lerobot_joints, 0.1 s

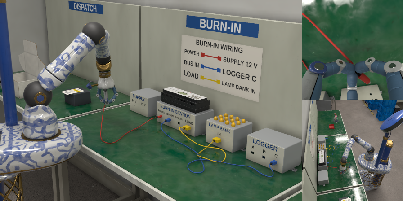R joints -8 44 53 102 -46 53 6, 400 352 902, 7 5 -100, 25 96 7, 1, tips 0 -3 133, 9 7 133, -9 4 131. Torso joints 521. Base. Camera 52 -1680 1572, 26 92 -30, 96 -27 0
{"j1.pos": -8.2, "j2.pos": 44.0, "j3.pos": 53.4, "j4.pos": 101.7, "j5.pos": -46.0, "j6.pos": 52.8, "j7.pos": 5.8, "grip.pos": 0, "thumb_x.pos": 0.0, "thumb_y.pos": -3.4, "thumb_z.pos": 133.1, "index_x.pos": 9.2, "index_y.pos": 7.4, "index_z.pos": 133.3, "middle_x.pos": -8.7, "middle_y.pos": 4.1, "middle_z.pos": 131.2, "t1.pos": 520.8, "forward.pos": 0.0, "left.pos": 0.0, "turn_left.pos": 0.0}

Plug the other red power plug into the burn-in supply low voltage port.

{"j1.pos": -11.0, "j2.pos": 49.1, "j3.pos": 47.7, "j4.pos": 92.8, "j5.pos": -47.5, "j6.pos": 52.6, "j7.pos": 14.7, "grip.pos": 0, "thumb_x.pos": 0.0, "thumb_y.pos": 7.1, "thumb_z.pos": 124.6, "index_x.pos": -5.3, "index_y.pos": -3.1, "index_z.pos": 121.3, "middle_x.pos": 2.8, "middle_y.pos": -1.4, "middle_z.pos": 122.2, "t1.pos": 520.9, "forward.pos": 0.1, "left.pos": 0.0, "turn_left.pos": 0.0}
